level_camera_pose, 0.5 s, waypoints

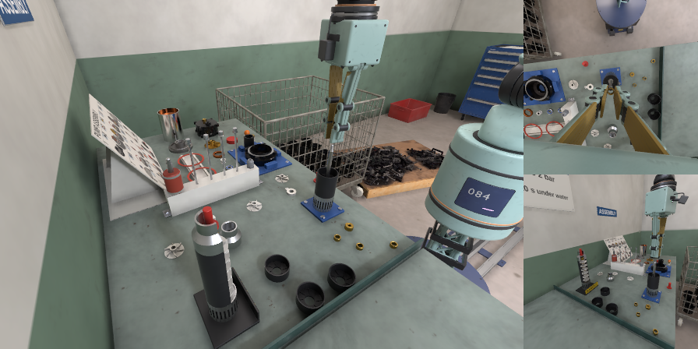R 181 254 580, 0 100 0, 28 0 -96, 17. Base. Camera 508, 0 55 83, 100 1 0
R545564395500600500528500404017 B500500500

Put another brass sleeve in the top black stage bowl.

R545575395500600500528500404011
